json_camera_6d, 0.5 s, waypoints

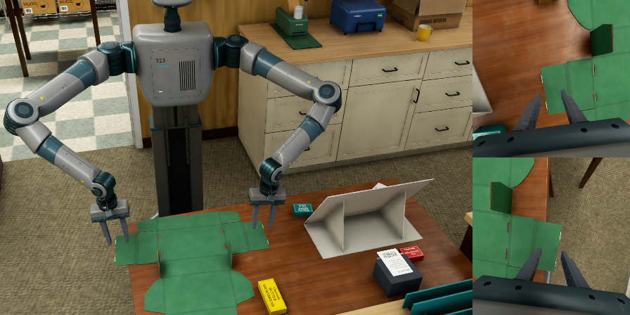R -431 300 1789, 6 81 58, -98 15 -10, 51. L 98 257 1871, -11 82 56, -98 1 -20, 51. Base. Camera 1339, 2 -82 -58
{"right": {"position": [-0.431, 0.300, 1.789], "rotation": [0.172, 0.567, -0.806, -0.983, 0.152, -0.103], "gripper": 0.051}, "left": {"position": [0.098, 0.257, 1.871], "rotation": [0.168, 0.571, -0.803, -0.980, 0.009, -0.198], "gripper": 0.051}, "base": [0.000, 0.000, 0.000]}

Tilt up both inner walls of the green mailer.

{"right": {"position": [-0.429, 0.327, 1.809], "rotation": [0.172, 0.567, -0.806, -0.983, 0.152, -0.103], "gripper": 0.051}, "left": {"position": [0.096, 0.284, 1.890], "rotation": [0.168, 0.571, -0.804, -0.980, 0.009, -0.198], "gripper": 0.051}, "base": [0.000, 0.000, 0.000]}
